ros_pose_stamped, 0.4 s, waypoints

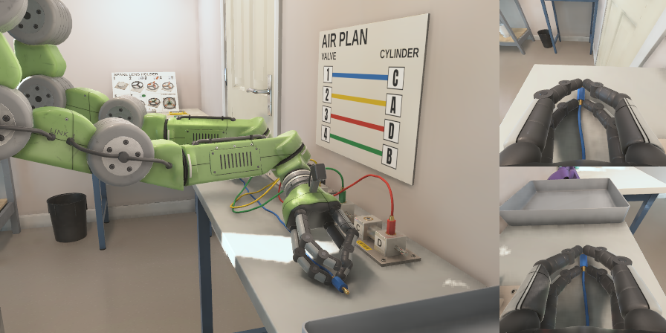R 530 -337 28, -1 -87 -50, -100 1 0, 0, tips 18 -7 147, 18 8 147, -18 13 147, -18 -10 147. L 539 323 28, 0 87 -50, 100 0 0, 0, tips 18 6 147, 18 -8 147, -18 -14 148, -18 8 147. Base. Camera 253 -830 321, 27 93 -24, 96 -28 -1
right_pose: {position: {x: 0.5301, y: -0.3369, z: 0.0277}, orientation: {x: 0.609, y: -0.616, z: 0.351, w: 0.355}}
right_gripper: {position: 0.0000}
right_thumb: {thumb_x: 0.0184, thumb_y: -0.0069, thumb_z: 0.1466}
right_index: {index_x: 0.0184, index_y: 0.0078, index_z: 0.1468}
right_middle: {middle_x: -0.0184, middle_y: 0.0125, middle_z: 0.1475}
right_ring: {ring_x: -0.0184, ring_y: -0.0101, ring_z: 0.1471}
left_pose: {position: {x: 0.5392, y: 0.3232, z: 0.0278}, orientation: {x: -0.612, y: -0.610, z: -0.356, w: 0.354}}
left_gripper: {position: 0.0000}
left_thumb: {thumb_x: 0.0184, thumb_y: 0.0063, thumb_z: 0.1469}
left_index: {index_x: 0.0184, index_y: -0.0079, index_z: 0.1471}
left_middle: {middle_x: -0.0184, middle_y: -0.0140, middle_z: 0.1477}
left_ring: {ring_x: -0.0184, ring_y: 0.0079, ring_z: 0.1472}
base: {forward: 0.0000, left: 0.0000, turn_left: 0.000}

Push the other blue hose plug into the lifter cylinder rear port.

right_pose: {position: {x: 0.5301, y: -0.3375, z: 0.0247}, orientation: {x: 0.609, y: -0.616, z: 0.350, w: 0.355}}
right_thumb: {thumb_x: 0.0184, thumb_y: -0.0023, thumb_z: 0.1452}
right_index: {index_x: 0.0184, index_y: 0.0011, index_z: 0.1446}
right_middle: {middle_x: -0.0184, middle_y: 0.0039, middle_z: 0.1447}
right_ring: {ring_x: -0.0184, ring_y: -0.0025, ring_z: 0.1441}
left_pose: {position: {x: 0.5399, y: 0.3239, z: 0.0247}, orientation: {x: -0.613, y: -0.610, z: -0.356, w: 0.353}}
left_gripper: {position: 0.0003}
left_thumb: {thumb_x: 0.0184, thumb_y: 0.0019, thumb_z: 0.1452}
left_index: {index_x: 0.0184, index_y: -0.0016, index_z: 0.1446}
left_middle: {middle_x: -0.0184, middle_y: -0.0054, middle_z: 0.1449}
left_ring: {ring_x: -0.0184, ring_y: 0.0014, ring_z: 0.1446}
base: {forward: 0.0001, left: -0.0003, turn_left: 0.000}
